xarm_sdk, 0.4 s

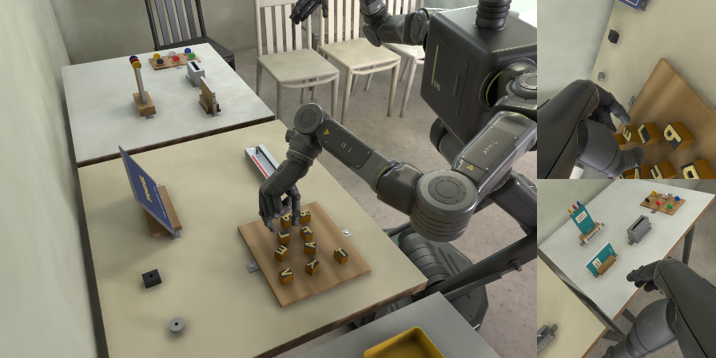R 366 -381 290, 40 64 -66, 68 -69 -25, 96, tips 15 -12 123, 21 106 124, 4 106 125, -13 107 122, -28 104 102. L 547 256 62, -12 47 -87, -97 -24 0, 21, tips 15 -22 125, 15 -72 125, 6 -44 74, -10 -40 66, -22 -39 60. Base. Camera 665 871 694, -11 -77 -63, -99 14 0
right.set_servo_cartesian([365.6, -381.2, 290.0, -159.2, -45.2, 29.4])
right.set_gripper_position(850)
right.move_thumb(15.0, -12.0, 123.1)
right.move_index(21.1, 105.6, 124.2)
right.move_middle(4.0, 106.3, 125.3)
right.move_ring(-12.5, 106.7, 121.6)
right.move_little(-28.2, 104.4, 102.2)
left.set_servo_cartesian([547.1, 255.7, 61.7, 179.9, 29.2, -75.9])
left.set_gripper_position(185)
left.move_thumb(14.7, -21.7, 124.6)
left.move_index(15.0, -71.5, 125.3)
left.move_middle(6.5, -43.6, 74.0)
left.move_ring(-9.6, -39.7, 66.2)
left.move_little(-21.7, -39.0, 59.8)
base.move(0.0, 0.0, 0.0)

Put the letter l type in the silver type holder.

right.set_servo_cartesian([365.6, -381.1, 290.1, -159.2, -45.2, 29.4])
left.set_servo_cartesian([546.2, 258.4, 38.4, 180.0, 29.1, -75.9])
left.set_gripper_position(119)
left.move_thumb(14.8, -27.7, 124.6)
left.move_index(15.0, -66.5, 125.3)
left.move_middle(6.4, -43.7, 73.9)
left.move_little(-21.5, -39.0, 59.9)
base.move(0.0, 0.2, 0.0)
